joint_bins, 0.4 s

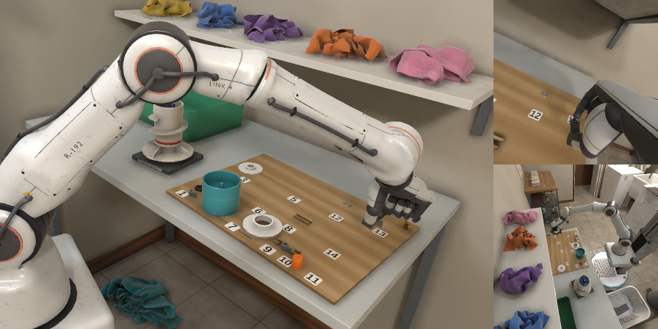R joints 27 36 79 31 50 -70, 764 -199 49, 4 18 -98, 99 11 6, 0, tips 25 52 155, 26 80 156, 9 63 90, -14 60 81, -31 59 73. Torso joints 373. Base. Camera 19 -666 572, 54 71 -44, 82 -57 8

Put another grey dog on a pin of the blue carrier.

112 102 153 125 147 102 0 128 128 128 128 128 128 128 128 128 128 128 128 128 128 128 128 128 128 128
